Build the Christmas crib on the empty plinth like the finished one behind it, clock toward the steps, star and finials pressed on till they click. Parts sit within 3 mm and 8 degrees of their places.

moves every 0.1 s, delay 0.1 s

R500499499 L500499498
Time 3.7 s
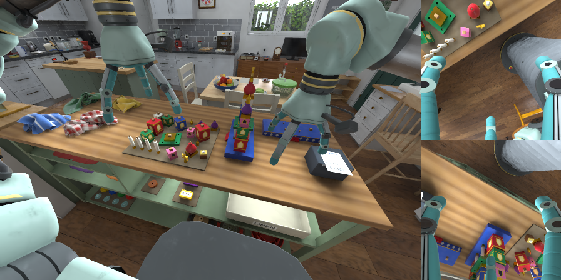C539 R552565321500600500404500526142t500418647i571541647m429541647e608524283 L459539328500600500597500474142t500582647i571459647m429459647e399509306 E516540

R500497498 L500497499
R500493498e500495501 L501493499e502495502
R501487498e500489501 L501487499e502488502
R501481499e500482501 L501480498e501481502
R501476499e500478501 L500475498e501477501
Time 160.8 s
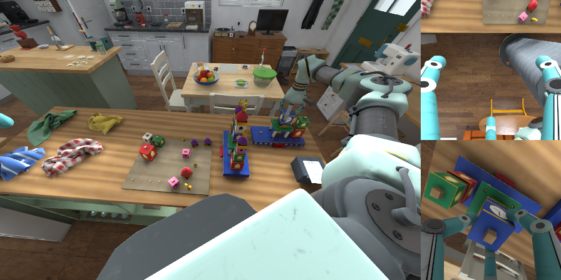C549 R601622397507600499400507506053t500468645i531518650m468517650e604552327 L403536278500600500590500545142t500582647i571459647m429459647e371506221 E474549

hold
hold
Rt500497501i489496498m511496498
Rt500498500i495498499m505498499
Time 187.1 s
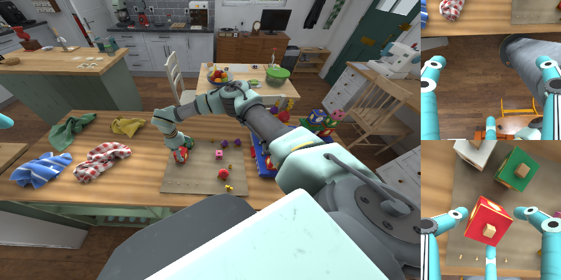C549 R461648355511599509595493470079t500452647i541524647m459524646e520564344 L403536278500600500590500545142t500582647i571459647m429459647e372506221 E474549

hold
hold
hold
Rt500510500i488493500m511494501
Ri490494501m510495502
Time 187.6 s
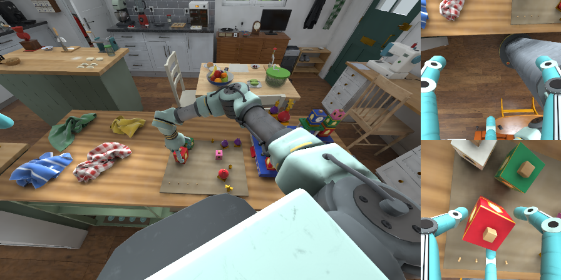C549 R461651355511599509595492471079t500452647i541524647m459524646e520565343 L403536278500600500590500545142t500582647i571459647m429459647e372506221 E474549

Ri490494501m510495501
Ri490495501m510494501
Rt500505500i489495501m511494500
Rt500507500i488495500m511494500
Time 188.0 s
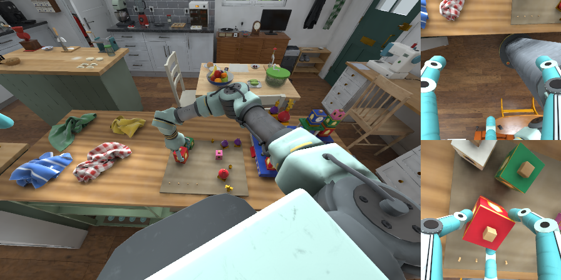C549 R461651355511599509595492471062t500460647i534519649m466519649e520565343 L403536278500600500590500545142t500582647i571459647m429459647e372506221 E474549

Rt500509499i487496499
Rt500510498
Rt500511497
Rt500510496
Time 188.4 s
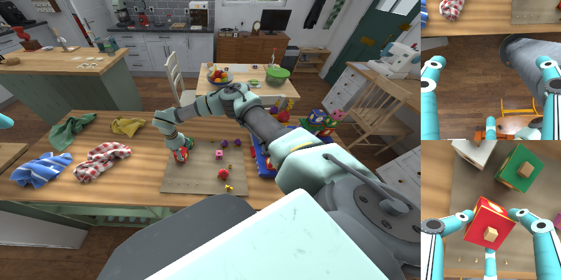C549 R461650355511599509595492471060t500463647i533519650m466518650e520565343 L403536278500600500590500545142t500582647i571459647m429459647e372506221 E474549

hold
hold
R503484500e503496501
R504468500e507484503
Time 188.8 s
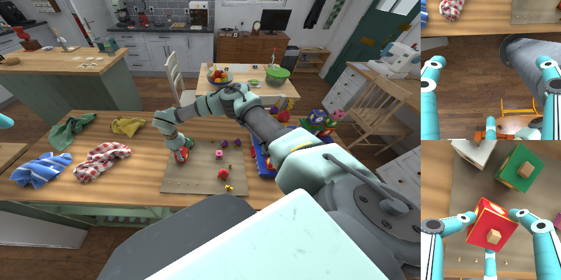C549 R461650355511599509595492471058t500466645i533519650m465518650e520565343 L403536278500600500590500545142t500582647i571459647m429459647e372506221 E474549

R508450502501499501500
R514443502
R522441505500498500500
R529442507
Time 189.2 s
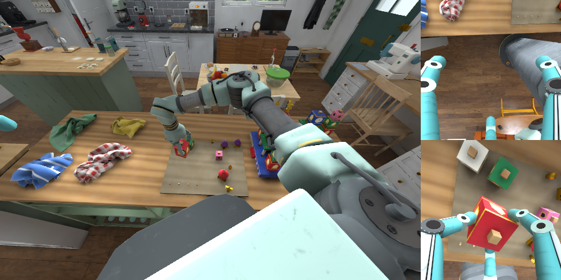C549 R464634355510599510596493472058t500467645i533519650m465518650e525557345 L403537278500600500590500545142t500582647i571459647m429459647e372507221 E474549

R537447509499498499500
R542452510500498500500
R547457512500498500500
R551461513500498500500
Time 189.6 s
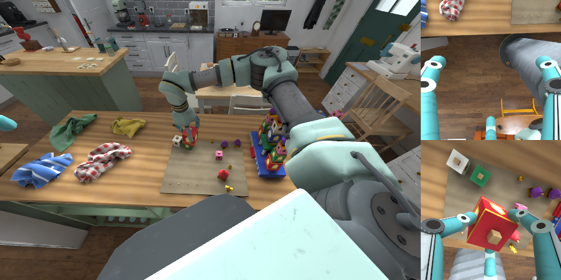C549 R475617359510599510596493474058t500467645i533519650m465518650e538543347 L403537278500600500590500545142t500582647i571459647m429459647e372507221 E474549

R552463513499498499500
R552463513499498499500
R552463513
R552464513500498499500
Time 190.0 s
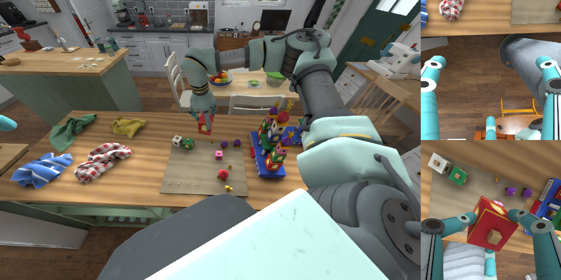C549 R493603364510599509597493477057t500467645i533519650m465518650e556533345 L403537278500600500590500545142t500582647i571459647m429459647e372507221 E474549

R552464513
R552463513500498499500
R552463513500498500500
R551463513500498500500
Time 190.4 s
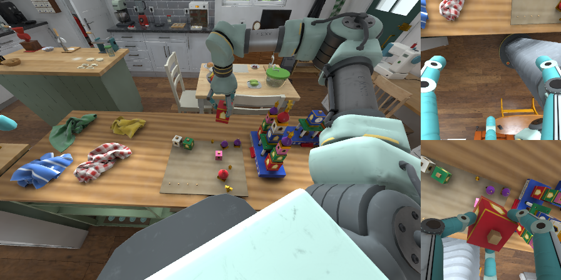C549 R513590370510599510597492479057t500467645i533519650m465518650e573526340 L403537278500600500590500545142t500582647i571459647m429459647e371507221 E474549

R551464513500498499500
R551464513500498499500
R551464513500498499500
R551463512
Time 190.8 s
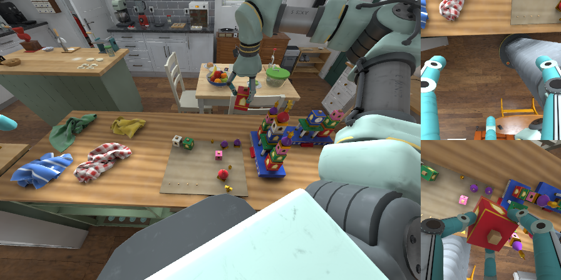C549 R532577375510599510598492482057t500467645i533519650m465518650e586521332 L403537278500600500590500545142t500582647i571459647m429459647e371507221 E474549

R552463512500498499500
R552465512
R553467513500498499500e511494486
R554470514500498499500e509497488
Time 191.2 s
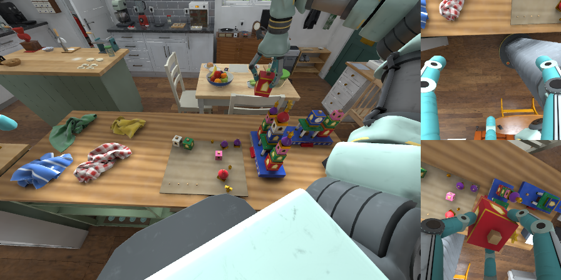C549 R553563381510599510598492484057t500467645i533519650m465518650e595517325 L403537278500600500590500545142t500582647i571459647m429459647e371507221 E474549

R557477515500498499500e508502492
R558484515501498499500e508504496
R557499514501498499500
R555516513500497499500
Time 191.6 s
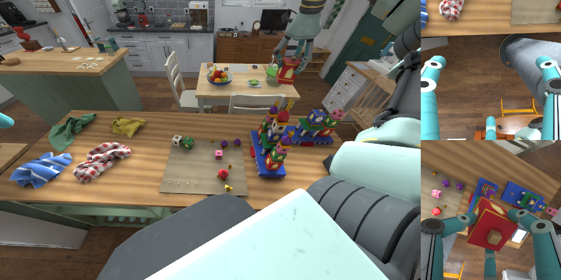C549 R575554388510599510599492486057t500467645i533519650m465518650e599516321 L403536278500600500590500545142t500582647i571459647m429459647e372506221 E474549

R550530512e513526502
R545539511500498499500
R541545510
R538548509501498500500
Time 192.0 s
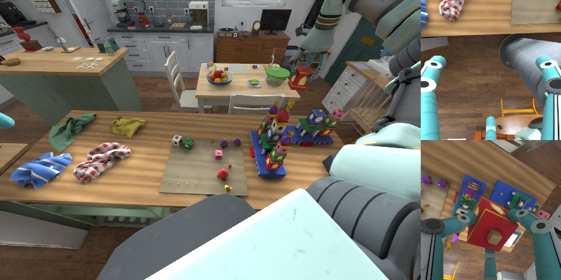C549 R593566393510599510599491489057t500467645i533519650m465518650e605525321 L403536278500600500590500545142t500582647i571459647m429459647e371506221 E474549

R535549508501498500500
R534549507500498499500
R532550506500498499500
R530552506
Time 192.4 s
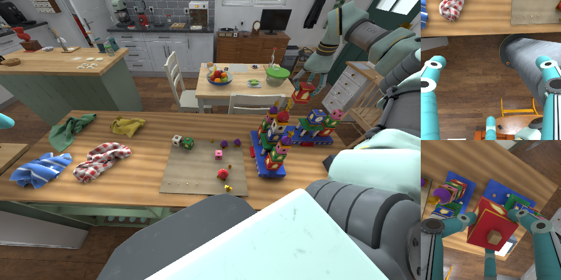C549 R605583396510599510599491491057t500467645i533519650m465518650e609535321 L403536278500600500590500545142t500582647i571459647m429459647e371506221 E474549

R527554506501498500500
R523556505501498500500
R518557503501497500500
R514558502
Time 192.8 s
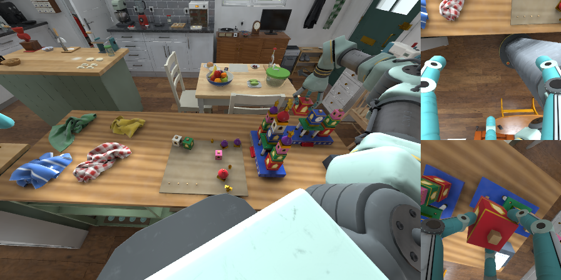C549 R616604399510599510599491494057t500467645i533519650m465518650e609544322 L403536278500600500590500545142t500582647i571459647m429459647e371506221 E474549

R509556501501498499500
R505553500501498499500
R502545498500498500500
R500538498
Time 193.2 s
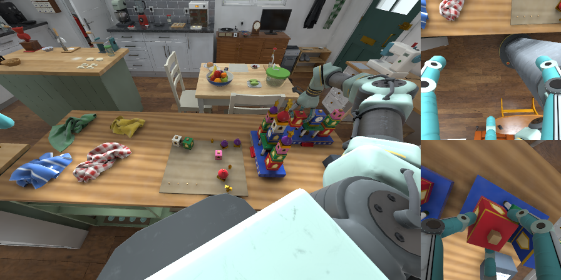C549 R620629401510599511599490497057t500467645i533519650m465518650e606553325 L403536278500600500590500545142t500582647i571459647m429459647e371506221 E474549

R499528498500499500500
R499521498
R499510498
R499503498
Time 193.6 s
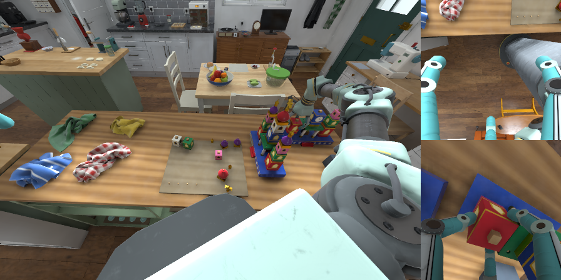C549 R620639401510599511599490498057t500467645i533519650m465518650e603559327 L403536278500600500590500545142t500582647i571459647m429459647e371506221 E474549

hold
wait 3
R498497497
R497496497
hold
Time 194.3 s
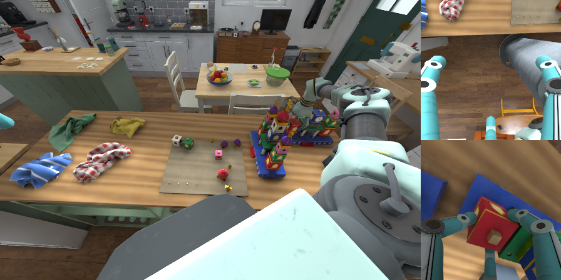C549 R620641401510599511599490498057t500467645i533519650m465518650e603560328 L403536278500600500590500545142t500582647i571459647m429459647e371506221 E474549

R498497497
hold
hold
hold
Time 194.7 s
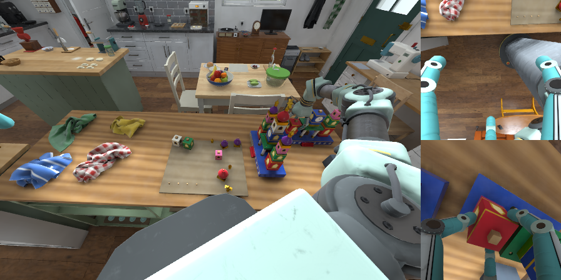C549 R620640400510599511599490498057t500467645i533519650m465518650e604559327 L403536278500600500590500545142t500582647i571459647m429459647e371506221 E474549

R497499499500500497500
R495500499499499495500
R495501499
R497503498499500498500
R499505498
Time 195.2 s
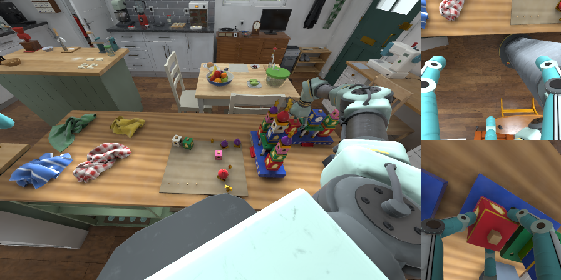C549 R619641401514598510599486499057t500467645i533519650m465518650e603559328 L403536278500600500590500545142t500582647i571459647m429459647e371506221 E474549

R499507498
R499506498
R499503498
R499501498
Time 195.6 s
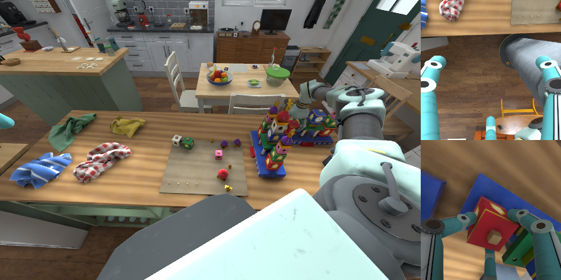C549 R619644401515598509599485499057t500467645i533519650m465518650e601561329 L403536278500600500590500545142t500582647i571459647m429459647e371506221 E474549

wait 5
R500498498
hold
hold
hold
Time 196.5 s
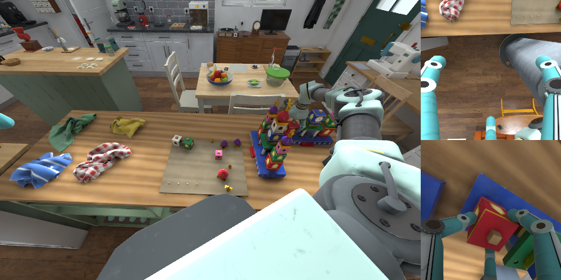C549 R619645401515598509599485499058t500466645i533519651m465518650e601562329 L403536278500600500590500545142t500582647i571459647m429459647e371506221 E474549

Rt500498501i494498499m506498499
Rt500499500i499500500m501500500
R499499498t500499500i501501500m499501500
Rt500498500i502502500m497502500
Rt500497500i503502499m497502499
Rt500492501i508505498m492505498
Rt500486501i510506497m492506497
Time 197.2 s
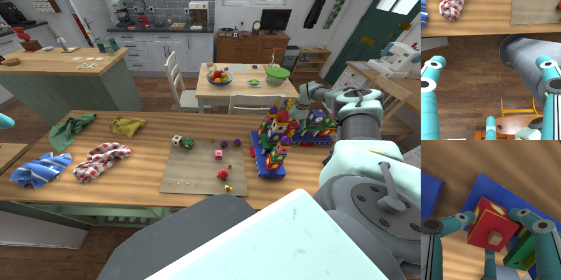C549 R619645401515598509599485499064t500463645i536521650m462520650e601562329 L403536278500600500590500545142t500582647i571459647m429459647e371506221 E474549

Rt500490501i506503497m496504497
Rt500496501i502501498m500502498
Ri499499499m502500499
Rt500501500i498499499
Rm502499500
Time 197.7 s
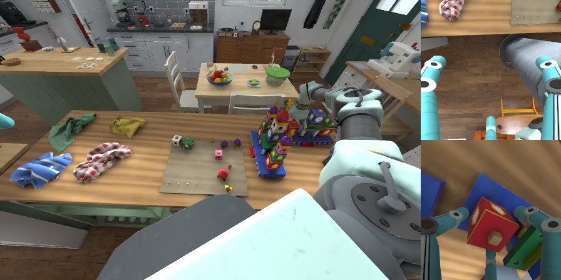C549 R619645401515598509599485499079t500453647i542524647m458524647e601562329 L403536278500600500590500545142t500582647i571459647m429459647e371506221 E474549

R500491498
R500480498
R499464498500499500500
R499451498500496500500
R498442497500494500500
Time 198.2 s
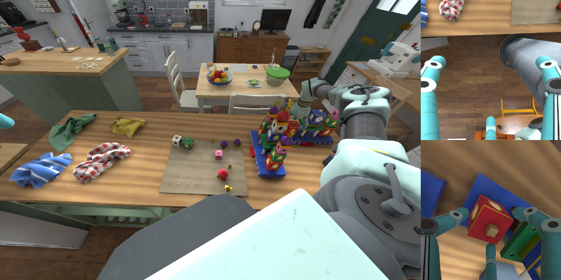C549 R619639400515598510599485499077t500454646i541523646m459523647e603558328 L403536278500600500590500545142t500582647i571459647m429459647e371506221 E474549

R496438497500492501500
R492437497500491501500
R488437497500490501500
R484439496500490500500e502475495
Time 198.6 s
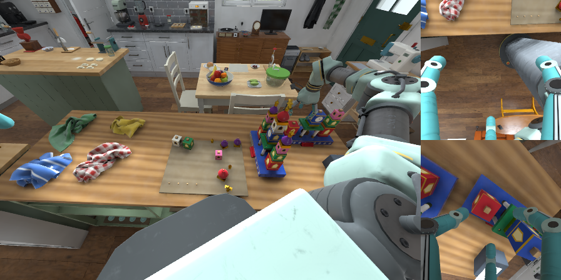C549 R617618400513599511599486508077t500454646i541523646m459523647e608549324 L403536278500600500590500545142t500582647i571459647m429459647e371506221 E474549

R480440495500490501500
R476441494500490501500
R472443494500490501500
R467446494500490500500
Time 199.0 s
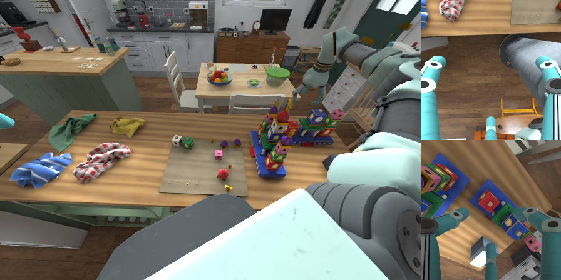C549 R611596399510599513597487521077t500454646i541523646m459523647e610540321 L403536278500600500590500545142t500582647i571459647m429459647e371506221 E474549

R463448493500490500500
R459452492500491501500
R455457492500490501500
R450466491499490501500
